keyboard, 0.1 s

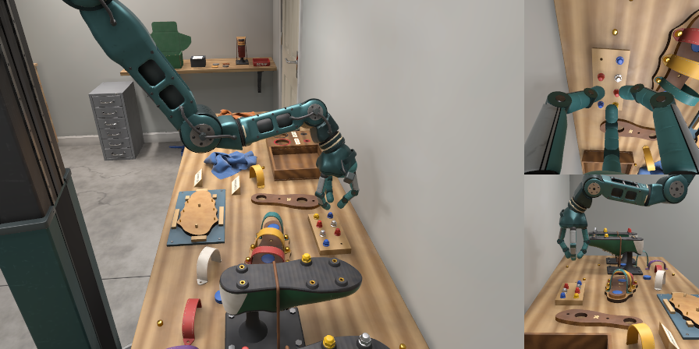R 176 519 818, 0 100 1, -93 0 37, 23, tips 0 -20 152, 18 10 152, -17 10 152. Camera 654, -1 47 88, 100 2 0

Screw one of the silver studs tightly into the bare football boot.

> d4 f9 w11 q4 x1
